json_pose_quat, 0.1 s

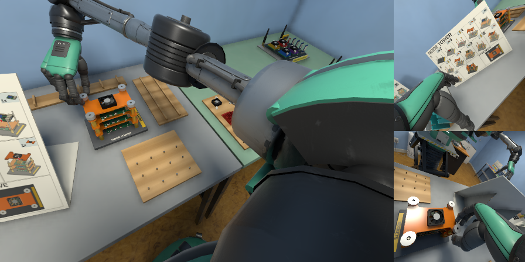R 581 -143 121, -2 3 -100, -64 77 4, 29, tips 15 25 124, 23 69 125, 6 69 125, -10 40 65, -21 39 59. L 383 372 213, 0 0 -100, -88 48 0, 96, tips 15 12 123, 21 -106 124, 4 -106 125, -13 -107 122, -28 -104 102. Base. Head -46 46. Camera 112 -57 482, 38 -50 -78, -71 -70 10
{"right": {"position": [0.581, -0.143, 0.121], "rotation": [0.005, 0.339, -0.941, -0.017], "gripper": 0.029, "thumb": [0.015, 0.025, 0.124], "index": [0.023, 0.069, 0.125], "middle": [0.006, 0.069, 0.125], "ring": [-0.010, 0.040, 0.065], "little": [-0.021, 0.039, 0.059]}, "left": {"position": [0.383, 0.372, 0.213], "rotation": [0.001, 0.512, -0.859, -0.001], "gripper": 0.096, "thumb": [0.015, 0.012, 0.123], "index": [0.021, -0.106, 0.124], "middle": [0.004, -0.106, 0.125], "ring": [-0.013, -0.107, 0.122], "little": [-0.028, -0.104, 0.102]}, "base": [0.000, 0.000, 0.000], "head": [-0.799, 0.804]}

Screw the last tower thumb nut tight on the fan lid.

{"right": {"position": [0.582, -0.144, 0.121], "rotation": [0.006, 0.338, -0.941, -0.014], "gripper": 0.027, "thumb": [0.015, 0.027, 0.124], "index": [0.023, 0.068, 0.125], "middle": [0.006, 0.067, 0.125], "ring": [-0.010, 0.040, 0.066]}}
